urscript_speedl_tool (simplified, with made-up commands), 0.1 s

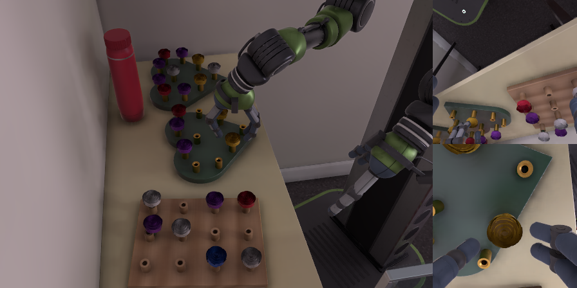R 40 659 691, 0 100 0, 100 0 -1, 49, tips 0 -33 145, 12 33 146, -12 33 146. L 249 578 473, -36 91 21, -51 0 -86, 126, tips 0 75 145, 12 -74 147, -12 -74 147. Base. Camera 744, 0 71 70, 100 0 0

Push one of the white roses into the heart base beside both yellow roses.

right: speedl(in_tool([-0.212, 0.013, -0.054, 0.01, 0.00, -0.31]), a=5)
right: rq_move(155)
right: set_thumb([0.000, 0.000, 0.000])
right: set_index([0.000, 0.000, 0.000])
right: set_middle([0.000, 0.000, 0.000])
left: speedl(in_tool([0.000, 0.000, 0.000, 0.00, 0.00, 0.00]), a=5)
left: rq_move(0)
left: set_thumb([0.000, 0.000, 0.000])
left: set_index([0.000, 0.000, 0.000])
left: set_middle([0.000, 0.000, 0.000])
set_base([0.000, 0.000, 0.00])
